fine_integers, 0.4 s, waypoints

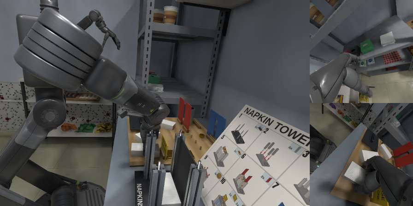R 294 -350 31, -2 -7 -100, 37 93 -7, 38, tips 15 11 125, 15 83 126, 6 44 74, -10 40 66, -22 39 59. L 339 426 400, 0 0 -100, -100 0 0, 96, tips 15 12 123, 21 -106 124, 4 -106 125, -13 -107 122, -28 -104 102. Base. Camera 39 -859 399, 46 83 -30, 88 -46 9
29431,-35043,3134,-5941,-30711,1087,3780,1506,1053,12454,1515,8299,12560,613,4368,7424,-989,4023,6599,-2169,3939,5949,33867,42562,40012,-22217,22191,17,9600,1502,1197,12309,2111,-10565,12424,400,-10619,12530,-1256,-10691,12154,-2816,-10436,10223,0,0,0

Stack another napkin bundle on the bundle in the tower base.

29422,-35044,3158,-5940,-30715,1092,1868,1534,1876,12409,1556,7311,12518,613,4368,7224,-989,4023,6399,-2111,3944,5850,33844,42570,40014,-22218,22192,21,9600,1502,1197,12309,2111,-10565,12424,400,-10619,12530,-1256,-10691,12154,-2816,-10436,10223,-18,-18,-2
